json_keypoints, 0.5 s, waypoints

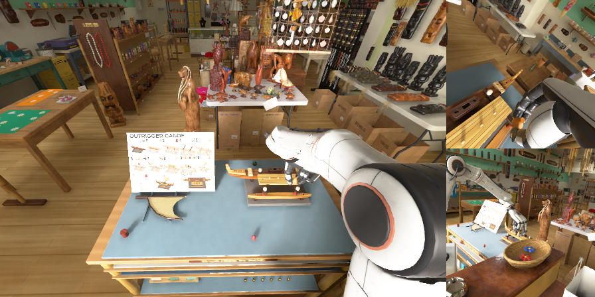R 631 105 159, 0 0 -100, 64 -77 0, 18, tips 21 46 176, 34 86 178, 9 85 178, -15 61 79, -31 60 72. Base. Camera 21 190 758, 72 30 -62, 38 -92 0
{"arm": {"points": [631.2, 105.1, 278.8, 618.6, 119.5, 158.8, 643.1, 90.0, 158.8], "thumb": [21.4, 46.3, 176.4], "index": [34.0, 86.5, 177.8], "middle": [9.1, 85.4, 177.6], "ring": [-14.7, 60.9, 79.2], "little": [-31.3, 59.8, 71.8]}, "base": [0.0, 0.0, 0.000]}

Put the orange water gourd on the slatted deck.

{"arm": {"points": [640.3, 165.3, 287.5, 628.9, 168.5, 167.5, 651.4, 162.0, 167.5], "thumb": [22.2, 52.4, 174.5], "index": [32.5, 82.4, 176.6], "middle": [9.0, 83.0, 176.6], "ring": [-15.1, 61.4, 78.9], "little": [-30.6, 59.7, 71.8]}, "base": [0.0, -0.1, 0.000]}
